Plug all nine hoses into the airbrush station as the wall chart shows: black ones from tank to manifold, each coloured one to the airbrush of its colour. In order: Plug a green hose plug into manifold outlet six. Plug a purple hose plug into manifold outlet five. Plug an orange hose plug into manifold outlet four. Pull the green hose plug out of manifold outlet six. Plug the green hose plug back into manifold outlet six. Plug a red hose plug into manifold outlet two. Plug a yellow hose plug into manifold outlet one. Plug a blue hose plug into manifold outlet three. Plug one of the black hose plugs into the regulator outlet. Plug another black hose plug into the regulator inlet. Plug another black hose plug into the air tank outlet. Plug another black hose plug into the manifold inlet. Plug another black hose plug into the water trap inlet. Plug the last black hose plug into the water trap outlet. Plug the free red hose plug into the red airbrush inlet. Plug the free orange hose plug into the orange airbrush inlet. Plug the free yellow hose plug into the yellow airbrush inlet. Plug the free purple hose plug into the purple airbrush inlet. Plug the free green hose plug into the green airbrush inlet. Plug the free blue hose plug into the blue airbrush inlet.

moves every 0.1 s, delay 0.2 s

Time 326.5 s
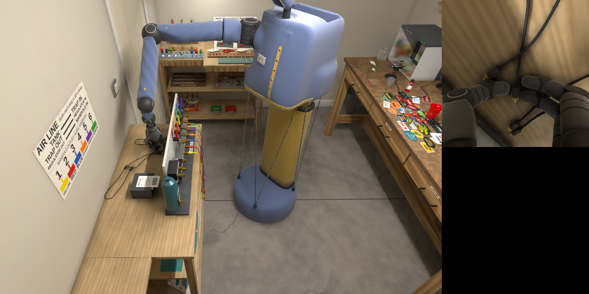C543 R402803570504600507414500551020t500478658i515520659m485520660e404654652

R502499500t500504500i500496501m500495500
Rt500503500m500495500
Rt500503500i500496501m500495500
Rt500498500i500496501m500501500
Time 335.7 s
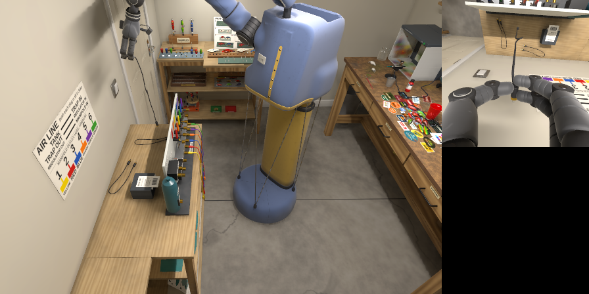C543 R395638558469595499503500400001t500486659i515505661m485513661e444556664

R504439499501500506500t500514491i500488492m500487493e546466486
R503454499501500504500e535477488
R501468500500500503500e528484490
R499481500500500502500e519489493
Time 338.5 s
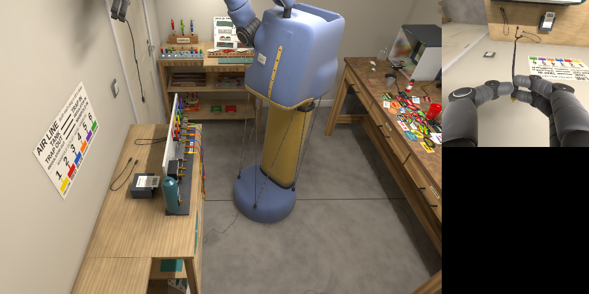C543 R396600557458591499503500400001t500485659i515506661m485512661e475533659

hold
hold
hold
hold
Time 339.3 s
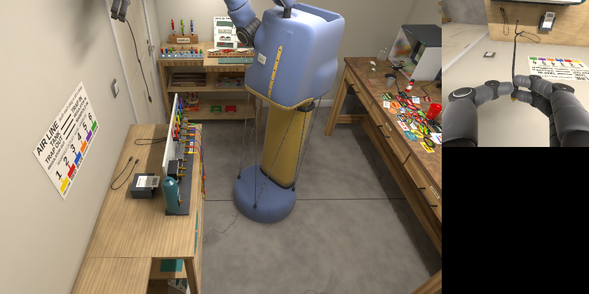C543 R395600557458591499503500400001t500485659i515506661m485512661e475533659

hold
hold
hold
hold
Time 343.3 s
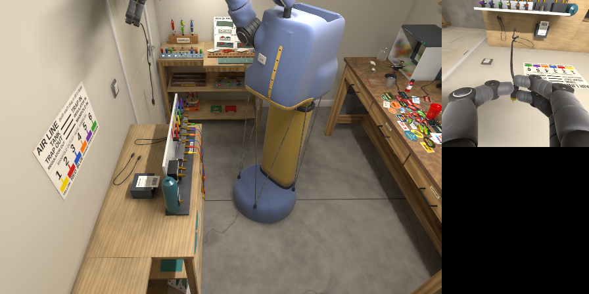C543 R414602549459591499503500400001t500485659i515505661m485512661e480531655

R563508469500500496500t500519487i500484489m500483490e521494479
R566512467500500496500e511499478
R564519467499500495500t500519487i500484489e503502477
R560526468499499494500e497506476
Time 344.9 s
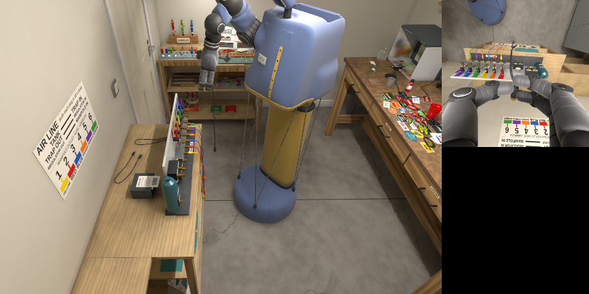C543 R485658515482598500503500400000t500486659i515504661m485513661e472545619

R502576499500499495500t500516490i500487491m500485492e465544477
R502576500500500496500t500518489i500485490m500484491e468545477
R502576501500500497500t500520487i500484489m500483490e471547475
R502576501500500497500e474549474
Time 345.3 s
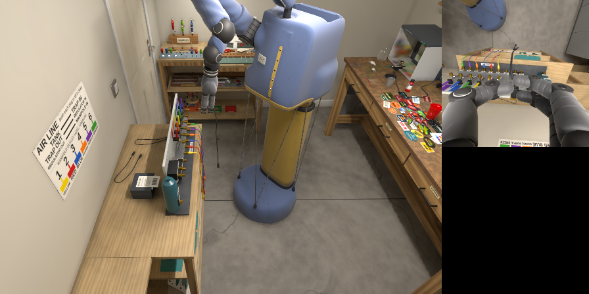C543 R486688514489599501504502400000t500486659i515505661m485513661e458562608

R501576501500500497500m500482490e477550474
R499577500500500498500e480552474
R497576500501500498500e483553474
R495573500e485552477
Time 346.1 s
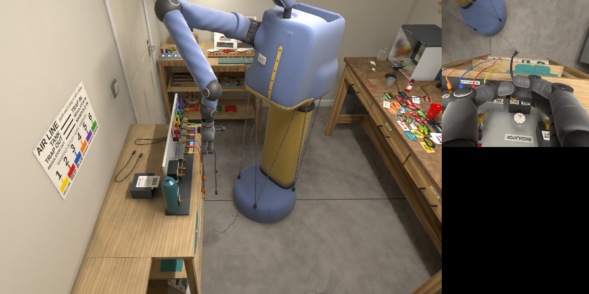C543 R483752514496600505503505400000t500486659i515505662m485513661e443602586

R487541500e489538496
R489535500e489537498
R491531501
R490524500e491530501
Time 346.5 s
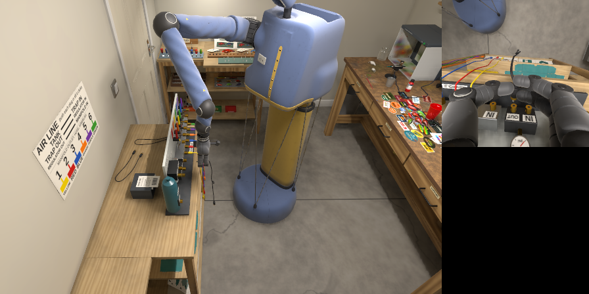C543 R477773513496600505503505400000t500486659i515505662m485513662e439618582

R488518499e488531506
R487511500t500519487e488525509
R487506501t500516490i500487491m500485492
R491501500t500515491i500487492m500486493
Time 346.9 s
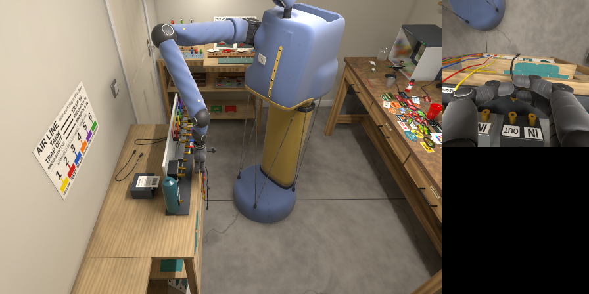C543 R472785513496600505503505400000t500486659i515505662m485513662e435630583

hold
Rm500486492
hold
hold
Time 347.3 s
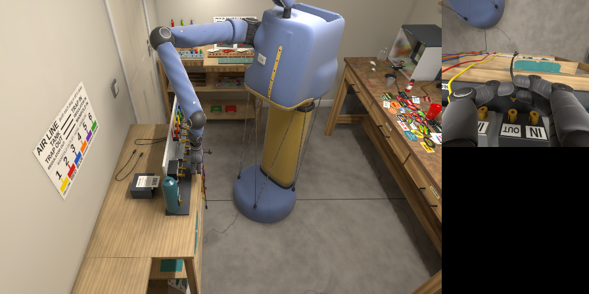C543 R468786513496600505503505400000t500486660i515505662m485513662e432633585

R501499500
R500499500
R500500500
hold
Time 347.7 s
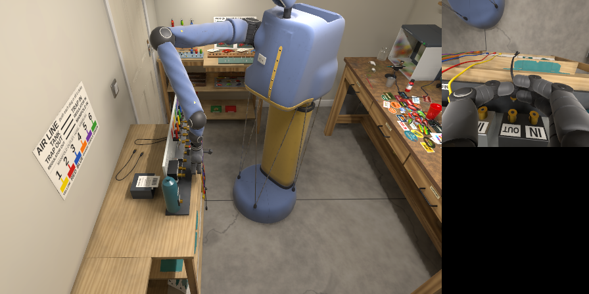C543 R468786513496600505503505400000t500486660i515505662m485513662e432633585

R501499500
hold
hold
hold
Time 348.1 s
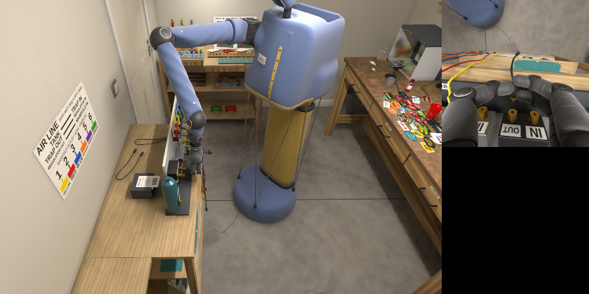C543 R467787513496600505503505400000t500486660i515505662m485513662e432634585

hold
hold
hold
Rt500516490i500486490
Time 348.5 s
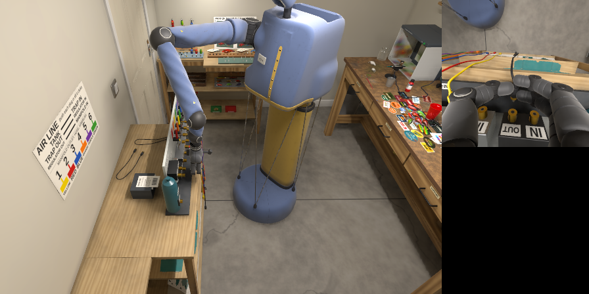C543 R467787513496600505503505400000t500486660i515505662m485513662e432634585

Rt500515491i500487491
R501498500
R498497500501500502500
R494496501501500503500
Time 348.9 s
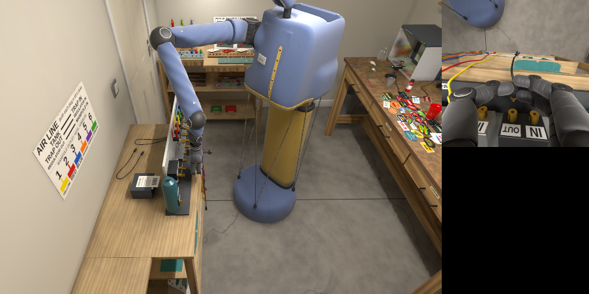C543 R467787513496600505503505400000t500486660i515505662m485513662e432634585

R491497500
R490498500
R491499500
R493499500
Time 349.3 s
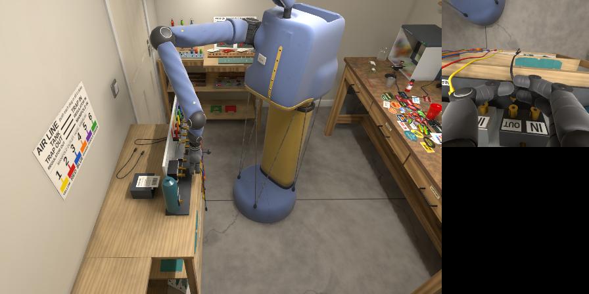C543 R465786513493600505503506400000t500486660i515505662m485513662e433633585

R496499500497500501500
R498498500494500501500
R498499501493500500500t500517489i500485489m500485491
R499499502493500500500t500518488i500484488m500483490e486509520
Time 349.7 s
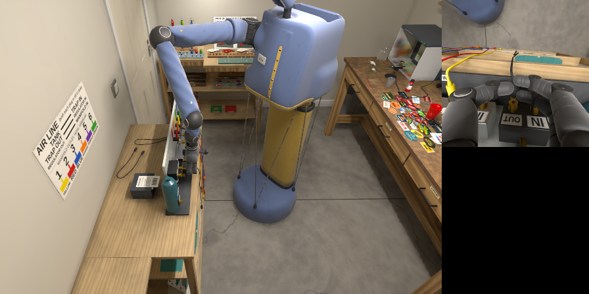C543 R462786513493600504503504400000t500486660i515505662m485513662e431633587

Rt500520486i500483487m500482489
hold
hold
hold
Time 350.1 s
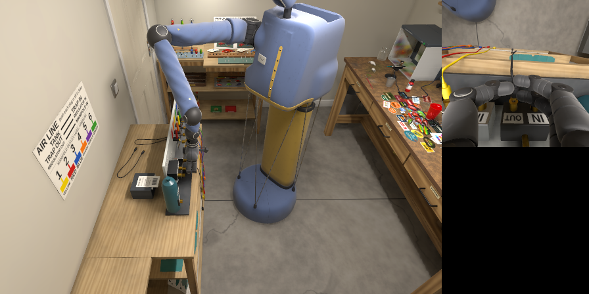C543 R461786513493600495504496400000t500486659i515505662m485513661e427634593

hold
hold
hold
hold
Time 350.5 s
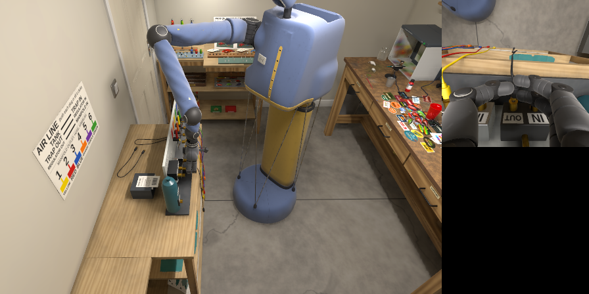C543 R461786513493600495504496400000t500486659i515505662m485513661e427634593

hold
R501498501500500499500
R501497501500499499500
R499498502500499499500
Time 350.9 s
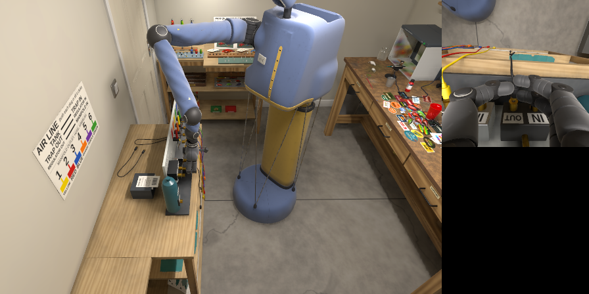C543 R461786513493600495504496400000t500486659i515505662m485513661e427634593

R497498501
R495498501503500500500
R494498500506500500500
R495499499507501500500
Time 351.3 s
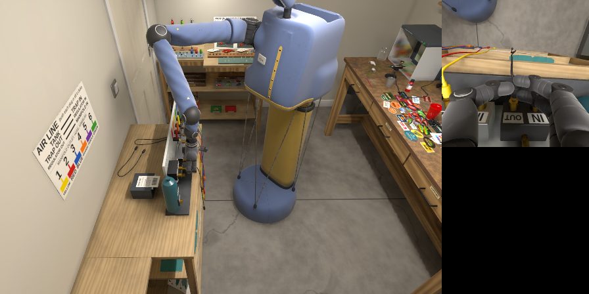C543 R461785513495600495505495400000t500486659i515505662m485513662e426634594

R495499500506501501500
R495499501501500501500
R495499501496500501500
hold
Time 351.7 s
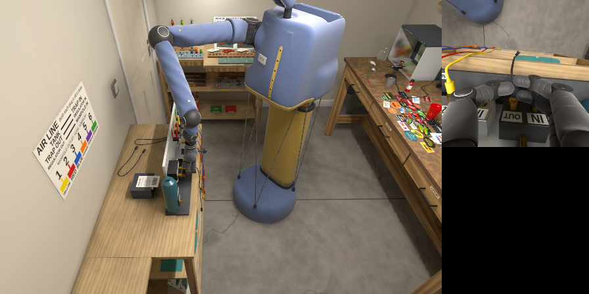C543 R460785513495600503505504400000t500486659i515505662m485513662e429634589

hold
hold
hold
hold
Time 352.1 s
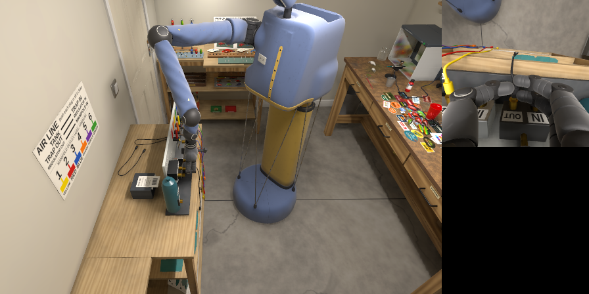C543 R460785513494600500505500400000t500486659i515505662m485513662e428634591

hold
hold
hold
hold
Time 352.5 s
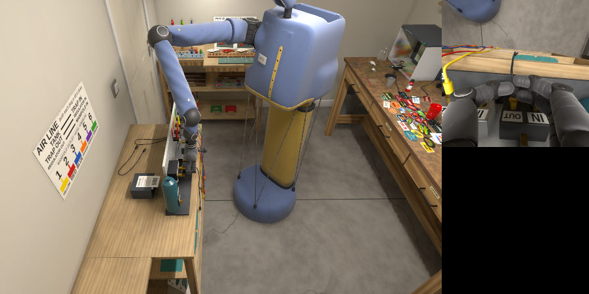C543 R460785513494600500505500400000t500486659i515505662m485513662e428634591

hold
R499498501500500502500
R501499501501500504500
R502500501503500504500
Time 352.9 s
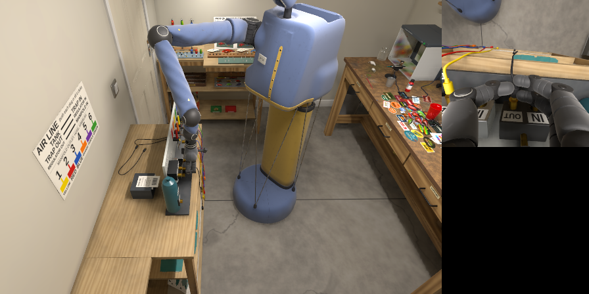C543 R460785513494600500505500400000t500486659i515505662m485513662e428634591

R501500500504500504500
R499499501499500503500
R497499502493500501500e485509521
R495499503495499501500e485513520
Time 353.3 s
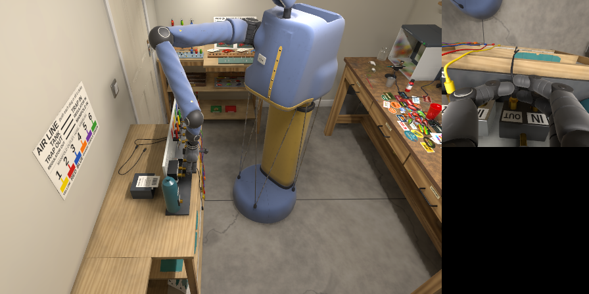C543 R460786513489599503506503400000t500486659i515505662m485513662e431634587

R495499503502497501500e496513503
R496499500506499500500
R497498498506503499500
R498498499502504499500
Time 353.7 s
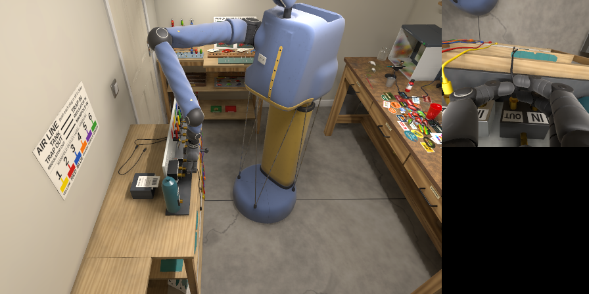C543 R460786514488599498508499400000t500486659i515505662m485513662e428637591

R499498501497502500500
hold
R499498501498500500500
hold
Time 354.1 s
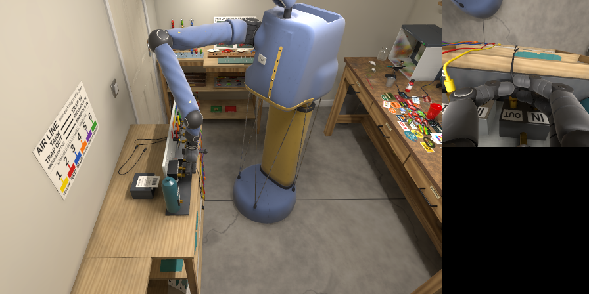C543 R459786513489599502505502400000t500486659i515505662m485513662e428638590

hold
hold
hold
hold
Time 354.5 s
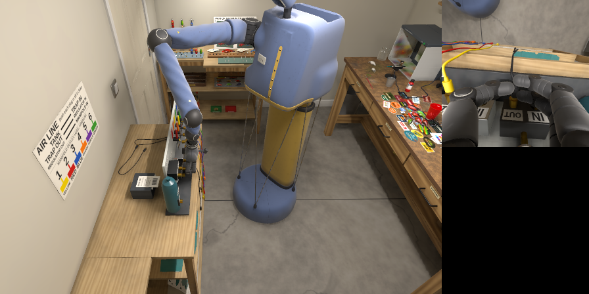C543 R459786513490599500506501400000t500486659i515505662m485513662e427638591

hold
hold
hold
hold
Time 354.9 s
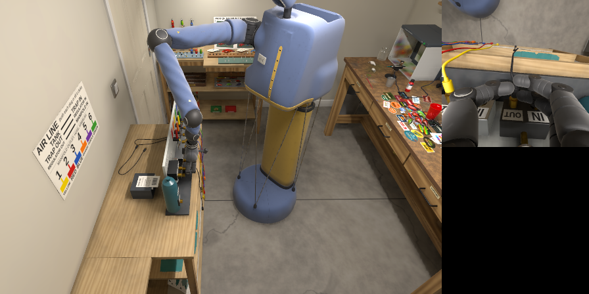C543 R459786513490599500505500400000t500486659i515505662m485513662e427638592

hold
hold
hold
hold
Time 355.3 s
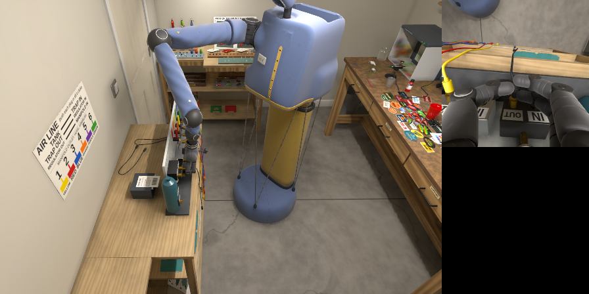C543 R459786513490599500505500400000t500486659i515505662m485513662e427638592

hold
hold
hold
hold
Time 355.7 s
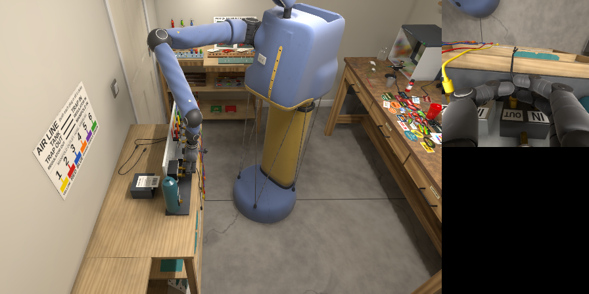C543 R459786513490599500505500400000t500486659i515505662m485513662e427638592

hold
hold
hold
hold
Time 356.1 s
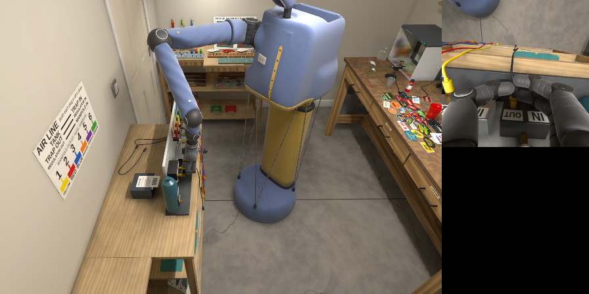C543 R459786513490599500505500400000t500486659i515505662m485513662e427638592

hold
hold
hold
hold
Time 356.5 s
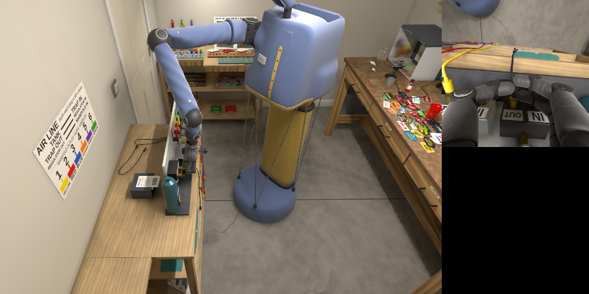C543 R459786513490599500505500400000t500486659i515505662m485513662e427638592

hold
hold
hold
hold
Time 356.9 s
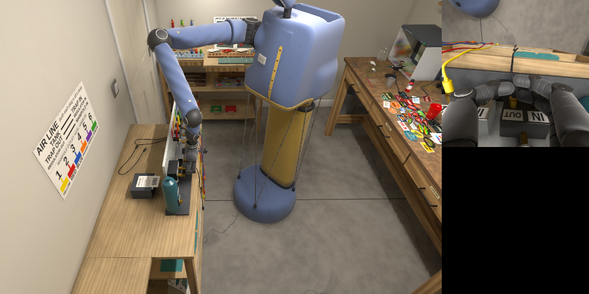C543 R459786513490599500505500400000t500486659i515505662m485513662e427638592

hold
hold
hold
hold
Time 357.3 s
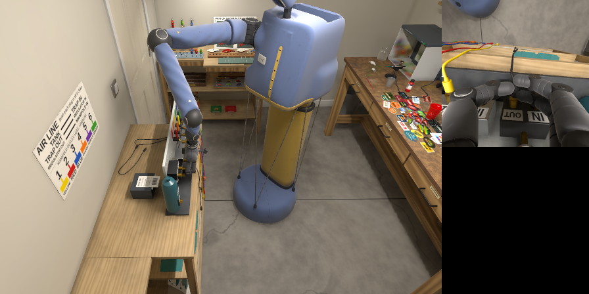C543 R459786513490599500505500400000t500486659i515505662m485513662e427638592

hold
hold
hold
hold
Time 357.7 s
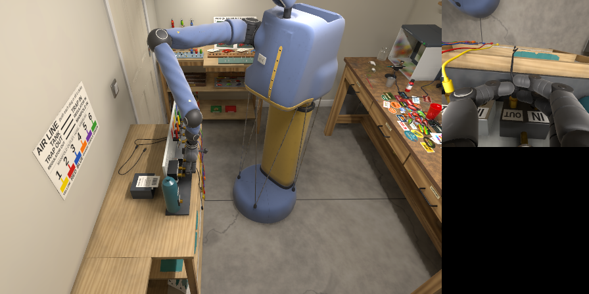C543 R459786513490599500505500400000t500486659i515505662m485513662e427638592

hold
hold
hold
hold
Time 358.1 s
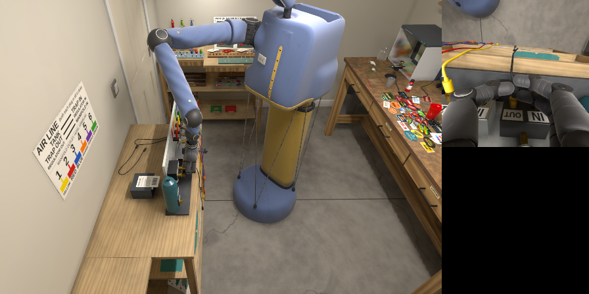C543 R459786513490599500505500400000t500486659i515505662m485513662e427638592

hold
hold
hold
hold
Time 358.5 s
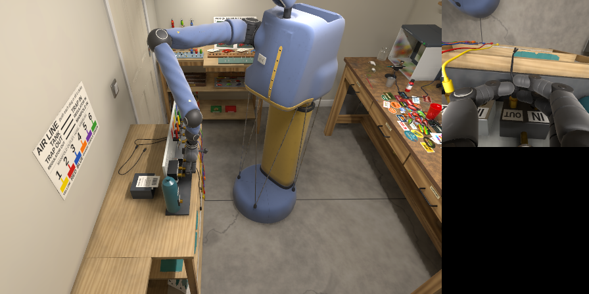C543 R459786513490599500505500400000t500486659i515505662m485513662e427638592

hold
hold
hold
hold
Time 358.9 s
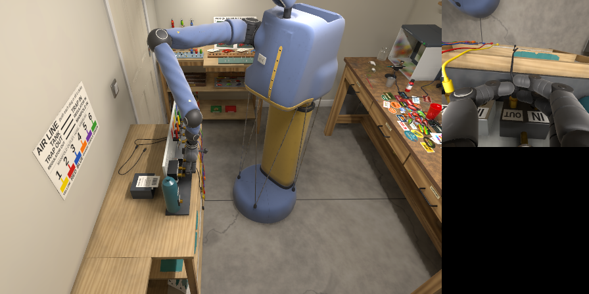C543 R459786513490599500505500400000t500486659i515505662m485513662e427638592

hold
hold
hold
hold
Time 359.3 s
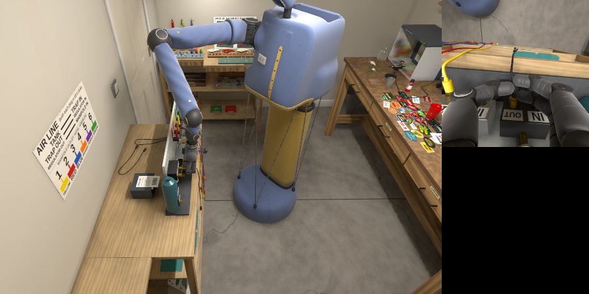C543 R459786513490599500505500400000t500486659i515505662m485513662e427638592

hold
hold
hold
hold
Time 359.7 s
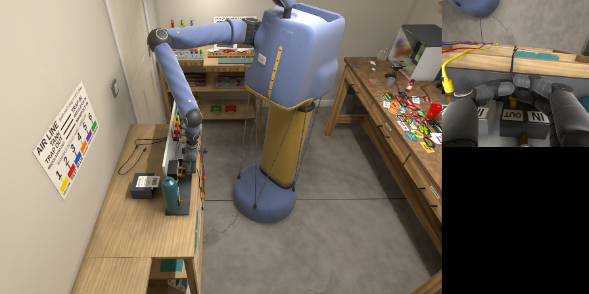C543 R459786513490599500505500400000t500486659i515505662m485513662e427638592

hold
hold
hold
hold
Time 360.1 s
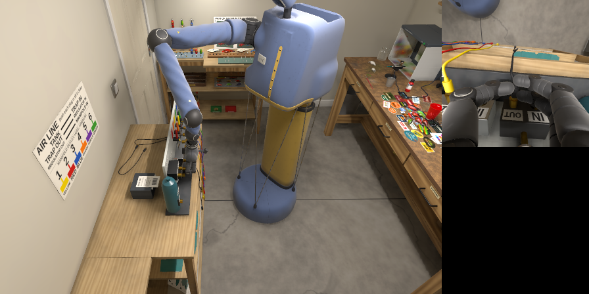C543 R459786513490599500505500400000t500486659i515505662m485513662e427638592

hold
hold
hold
hold
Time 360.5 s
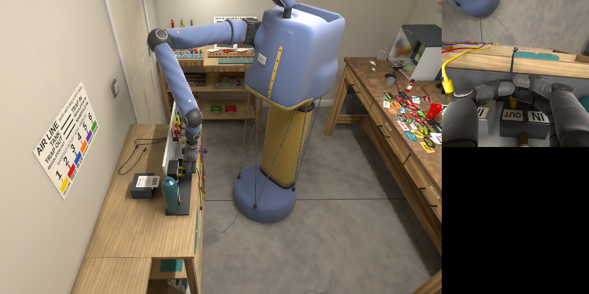C543 R459786513490599500505500400000t500486659i515505662m485513662e427638592

hold
hold
hold
hold
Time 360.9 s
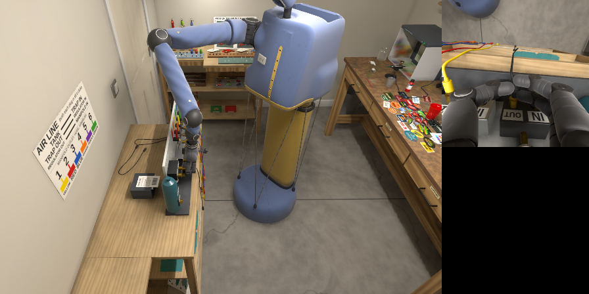C543 R459786513490599500505500400000t500486659i515505662m485513662e427638592

hold
hold
hold
hold
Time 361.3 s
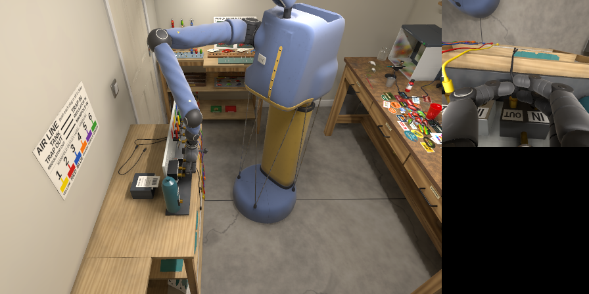C543 R459786513490599500505500400000t500486659i515505662m485513662e427638592

hold
R501499500t500517488i500486489m500484490
R501499500501500500500t500507494i500498495m500494494
Rt500494500i500513499m500505498
